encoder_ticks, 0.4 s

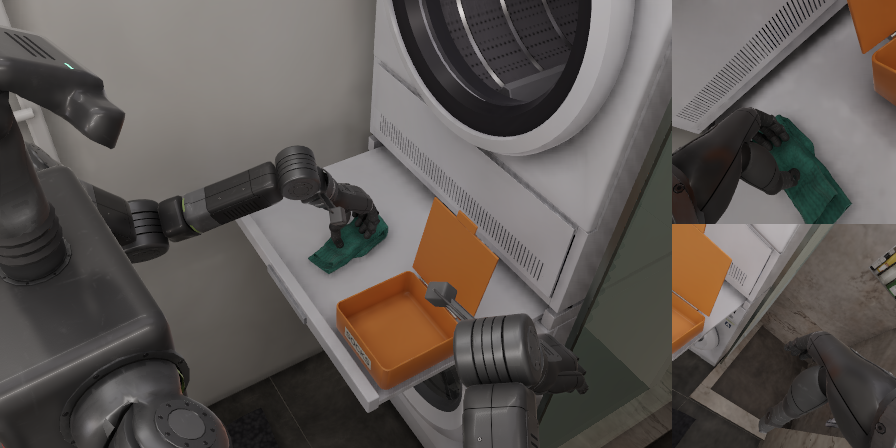R joints 56 69 -45 125 -121 82 -131, 430 -297 199, 0 0 -100, 100 0 0, 96, tips 15 -12 123, 21 106 124, 4 106 125, -13 107 122, -28 104 102. L joints 27 22 -25 100 17 -80 24, 523 184 20, 1 0 -100, -100 7 -1, 42, tips 15 -18 124, 21 -75 125, 4 -75 124, -12 -75 121, -28 -78 110. Torso joints 360. Base. Camera -19 -526 932, 41 58 -70, 82 -57 1
2682,2832,1536,3471,672,2986,553,96,15,-12,123,21,106,124,4,106,125,-13,107,122,-28,104,102,2359,2300,1761,3186,2247,1142,2319,42,15,-18,124,21,-75,125,4,-75,124,-12,-75,121,-28,-78,110,360,0,0,2048

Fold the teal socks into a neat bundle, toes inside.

2683,2831,1536,3470,672,2986,553,96,15,-12,123,21,106,124,4,106,125,-13,107,122,-28,104,102,2355,2300,1759,3181,2245,1147,2318,34,15,-23,124,21,-72,125,4,-71,125,-12,-71,121,-28,-75,110,360,0,0,2048
